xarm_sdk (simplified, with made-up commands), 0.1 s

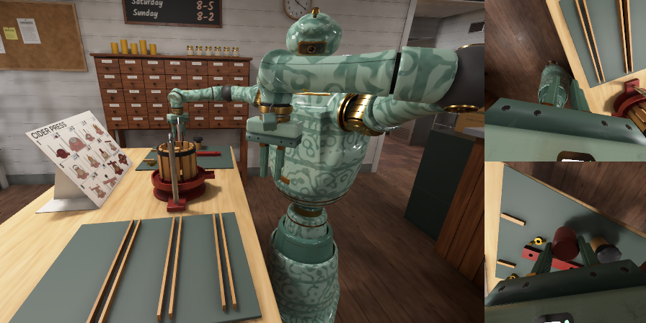R 360 -679 98, 0 -1 -100, -97 -22 0, 47. L 416 241 228, 1 0 -100, 53 -85 0, 22. Base. Camera 726 628 442, -48 -80 -36, -86 51 2
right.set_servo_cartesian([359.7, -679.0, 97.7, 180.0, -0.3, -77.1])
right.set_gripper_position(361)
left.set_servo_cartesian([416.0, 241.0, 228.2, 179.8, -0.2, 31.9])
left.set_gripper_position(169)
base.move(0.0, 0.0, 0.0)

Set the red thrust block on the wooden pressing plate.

right.set_servo_cartesian([388.1, -629.6, 127.2, 179.9, -0.3, -77.0])
right.set_gripper_position(283)
left.set_servo_cartesian([416.4, 241.8, 227.6, 179.8, -0.2, 32.0])
